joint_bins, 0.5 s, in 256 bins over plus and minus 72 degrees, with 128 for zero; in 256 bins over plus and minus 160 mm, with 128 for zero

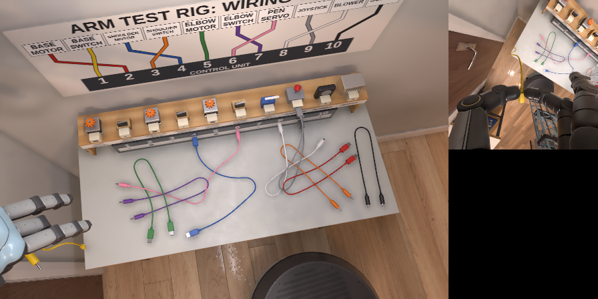R joints -86 49 -51 74 34 75 102, 478 660 492, 2 -5 -100, 40 -91 6, 5, tips 0 -17 159, 30 98 175, 0 11 159, -30 98 176. Torso joints 766. Base. Camera 362 338 1157, 28 -8 -96, -27 -96 0

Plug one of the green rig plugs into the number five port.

125 127 125 133 129 125 127 0 128 128 128 128 128 128 128 128 128 128 128 128 127 128 128 128
